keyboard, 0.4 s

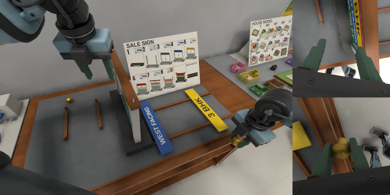R 346 480 237, 0 100 0, 29 0 -96, 30. L -132 229 313, 3 98 19, 100 -3 -3, 53. Base. Head 15 46. Camera 559, 0 72 69, 100 0 0

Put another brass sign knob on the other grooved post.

R> x30 L> a61 f52 w38 k2 q32 l3 x1
